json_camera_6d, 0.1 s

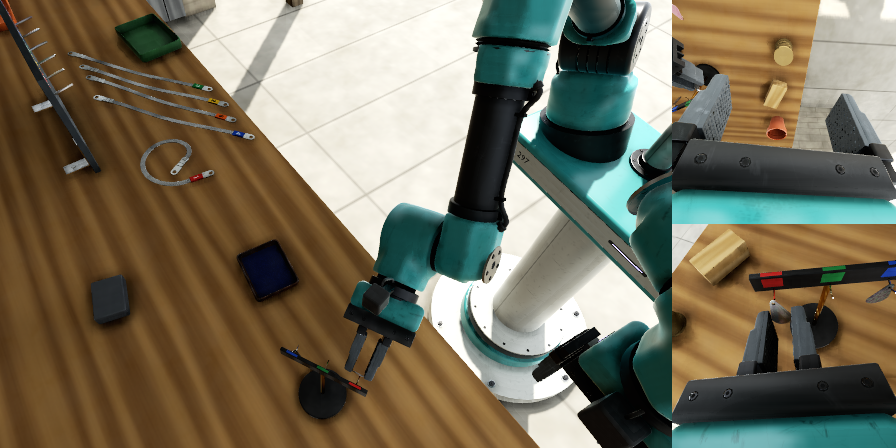R 35 190 598, -40 91 -6, -91 -39 14, 17. L 233 174 398, -3 56 83, 48 73 -48, 94. Camera 695, 3 -56 -83
{"right": {"position": [0.035, 0.190, 0.598], "rotation": [-0.102, -0.110, -0.989, -0.909, -0.393, 0.138], "gripper": 0.017}, "left": {"position": [0.233, 0.174, 0.398], "rotation": [0.877, -0.382, 0.291, 0.480, 0.733, -0.482], "gripper": 0.094}}

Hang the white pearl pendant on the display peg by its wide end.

{"right": {"position": [0.033, 0.192, 0.598], "rotation": [-0.102, -0.111, -0.989, -0.909, -0.393, 0.138], "gripper": 0.014}, "left": {"position": [0.233, 0.174, 0.398], "rotation": [0.877, -0.383, 0.291, 0.480, 0.733, -0.482], "gripper": 0.094}}
